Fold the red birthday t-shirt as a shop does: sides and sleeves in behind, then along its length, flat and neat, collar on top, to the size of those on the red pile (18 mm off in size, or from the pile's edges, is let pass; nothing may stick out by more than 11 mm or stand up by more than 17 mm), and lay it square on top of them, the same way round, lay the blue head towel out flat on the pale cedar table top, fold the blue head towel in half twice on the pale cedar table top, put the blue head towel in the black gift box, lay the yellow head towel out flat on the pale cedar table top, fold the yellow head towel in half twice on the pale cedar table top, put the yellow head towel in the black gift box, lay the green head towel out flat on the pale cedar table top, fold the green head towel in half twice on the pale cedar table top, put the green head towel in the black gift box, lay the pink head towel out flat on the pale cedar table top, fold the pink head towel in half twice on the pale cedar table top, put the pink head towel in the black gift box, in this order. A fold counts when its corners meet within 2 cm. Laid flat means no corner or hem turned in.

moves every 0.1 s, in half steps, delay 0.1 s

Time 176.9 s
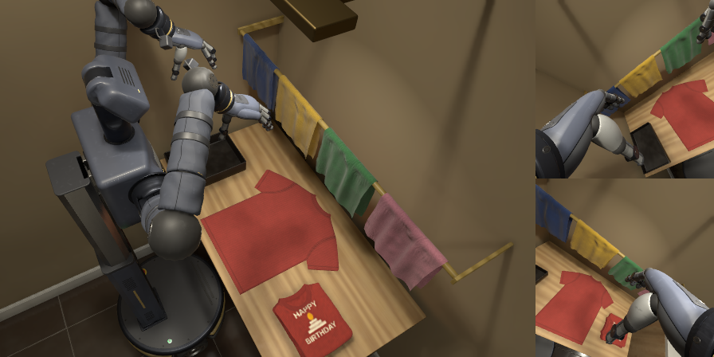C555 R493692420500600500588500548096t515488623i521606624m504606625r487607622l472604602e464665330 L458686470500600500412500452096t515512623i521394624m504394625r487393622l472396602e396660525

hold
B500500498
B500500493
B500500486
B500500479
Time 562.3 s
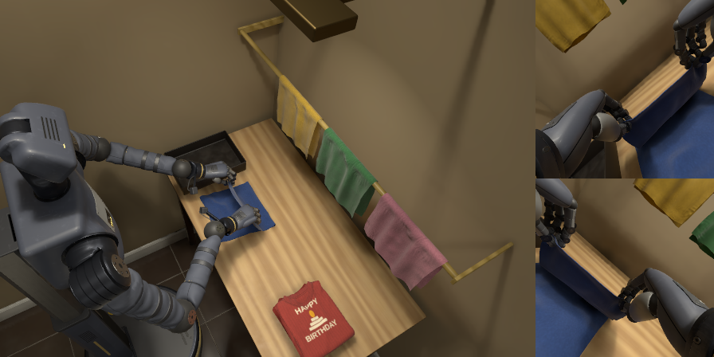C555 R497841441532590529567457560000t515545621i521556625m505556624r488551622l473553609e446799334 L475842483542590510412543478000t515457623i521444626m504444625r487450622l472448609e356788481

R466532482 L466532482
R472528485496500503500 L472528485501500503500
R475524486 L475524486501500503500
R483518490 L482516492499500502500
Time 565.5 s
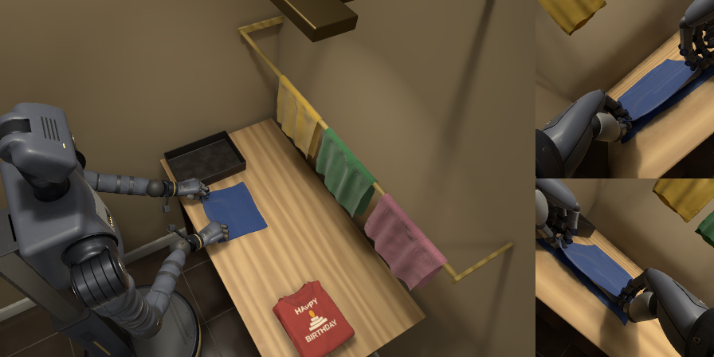C555 R468862437535589530567454558000t515545621i521556625m505556624r488551622l473553609e423805332 L449862479545589513415546476000t515457623i521444626m504444625r487450622l472448609e335797457

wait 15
R502500501 L502500501
R504500502 L504498502
R505498504t501505499i499493498m500499500r500502500l500502500 L505498503t500498499i500504498r500498500l500499500
R505498504t500496502i500499499m500502501r500506500l500506500 L505498503t500504500i500500499m500499500r500494500l500494500
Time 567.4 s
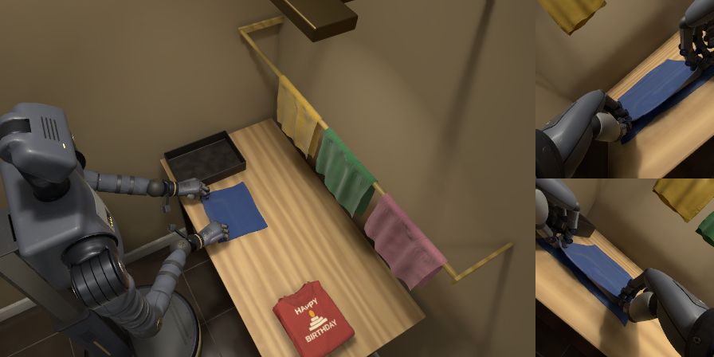C555 R469862437535589530567454558000t515545622i521556626m505556624r488552622l473554609e423805333 L449862479545589513415546476000t515457623i521444626m504444625r487450622l472447609e336797457

R505496504503500499500t500490503i500503500m500504501r500508500 L506498501501498498500t500509501i500496500m500496500r500492500l500493500
Rt500488503i500505500m499505501r500508500l500506500 L504496500t500509501m500497500r500492500l500493500
R502496501t500488501i500507500m499505500r500507500l500507500 L503496499t500509501i500493500m500495500r500492500l500492500
R502496501t500494500i500504500m500502500r500503500l500505500 L502496501t500505500i500496500r500495500
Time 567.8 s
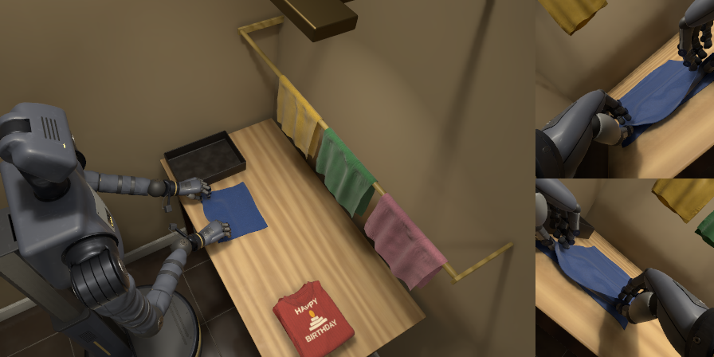C555 R469861438535588531567453558012t515533625i521561625m504561625r488561622l473562609e423805333 L450861479545588513415547475011t515466624i521440625m504440625r487440622l472439609e336798456

Rt500495500i500505500m500504500r500505500l500506500 Lt500505500i500495500m500494500r500494500l500494500
R500498500 L500496500m500496500
R497496496t500495500i500505500m500506500r500505500l500505500 L496496498t500505500i500495500m500495500r500495500l500495500
R493496492t500497500i500503500m500503500 L490496498
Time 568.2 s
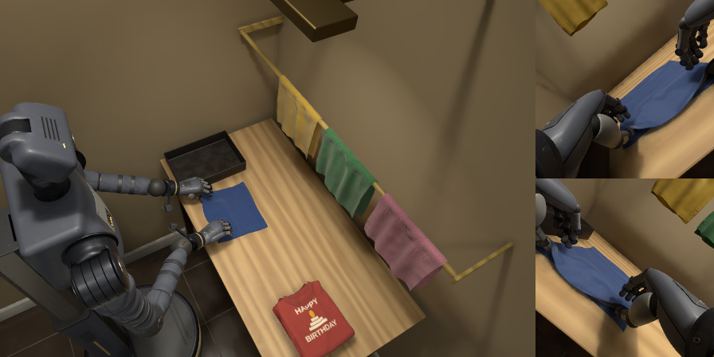C555 R469861438535588531567453558022t515528625i521566625m504565625r488566622l473568609e423805333 L450861480545588513415547475021t515471624i521435625m504435625r487434622l472432609e336797457

R489498490t500495500i500505500m500505500r500505500l500505500 L486496496t500506500i500495500m500495500r500495500l500494500
R487498490i500503500r500503500 L485496495t500504500l500497500
R484496486t500496500i500503500m500504500r500503500l500504500 L480498495t500504500i500497500m500497500r500497500l500497500
R481496484r500502500 L477496493i500498500m500498500
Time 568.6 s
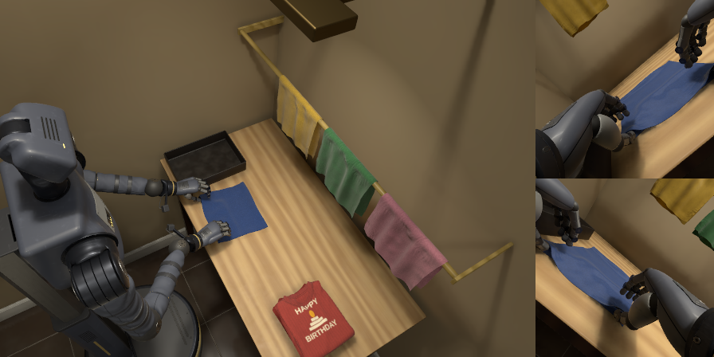C555 R467860436535588531567453558032t515524625i521570625m504570625r488571622l473573609e422805330 L447860479545588513415547475031t515477624i521430625m504430625r487429622l472427609e332796456

R479496484 L475496493
R481496484 L477496493
R489492490 L486494496
R497490496 L496490498
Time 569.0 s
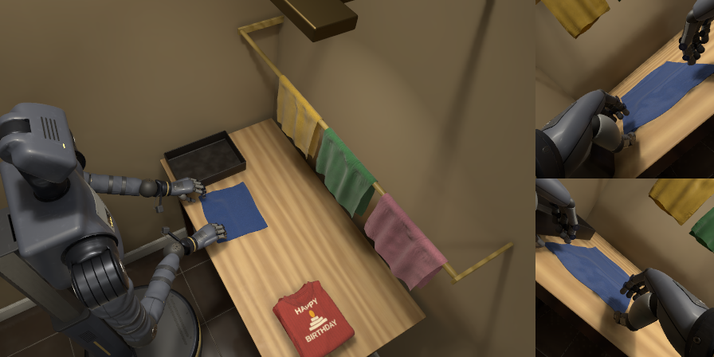C555 R463859433535588531567453558034t515522624i521571625m504572625r488572622l473574609e420805327 L442859477545588513415547475034t515478624i521429625m504429625r487429622l472427609e329796454

R500484500 L500484500
R500480500 L500478500
R500474500 L498474499
R500470500 L501470498
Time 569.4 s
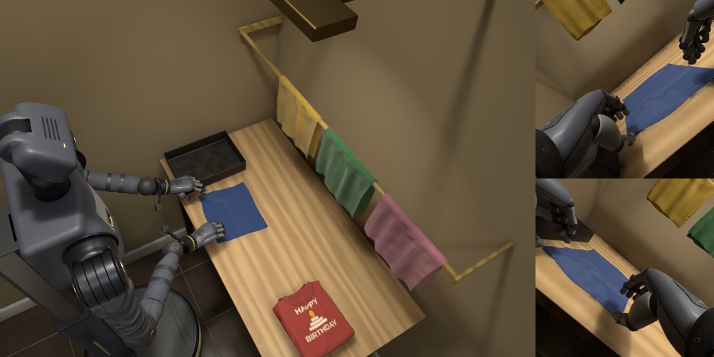C555 R463855433535588531567453558034t515522624i521571625m504572625r488572622l473574609e419805326 L442855477545588513415547475034t515478624i521429625m504428625r487429622l472427609e327794457

R500470500 L501470498
R500474500 L500472500
R500480500 L500478500
R500484500 L500486500
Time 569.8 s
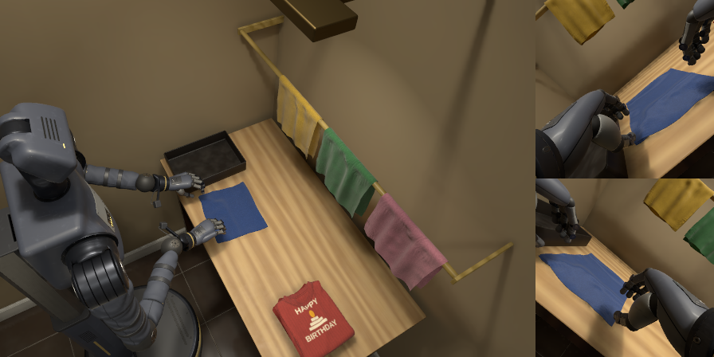C555 R463849433535588531567453558034t515522624i521571625m504572625r488572622l473574609e420805324 L442849477545588513415547475034t515478624i521429625m504428625r487429622l472427609e325790463

R500490500 L500492500
Le500496509
hold
hold
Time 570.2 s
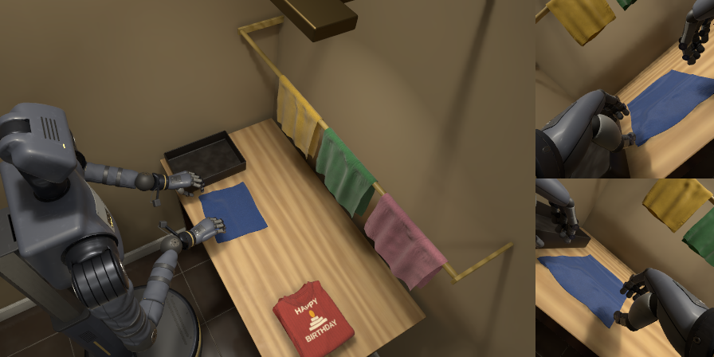C555 R463848433535588531567453558034t515522624i521571625m504572625r488572622l473574609e420805324 L442848477545588513415547475034t515478624i521429625m504428625r487429622l472427609e324789464

B501500500
B510500500
B525500500
B539500500
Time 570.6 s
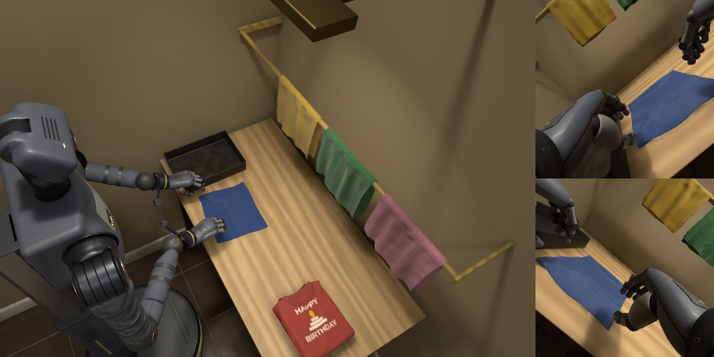C555 R466847434536588532566452557034t515522624i521571625m504572625r488572622l473574609e424805326 L445847479546588514416548476034t515478624i521429625m504428625r487429622l472427609e329789467

B545500500
B543500500
B532500500
B516500500
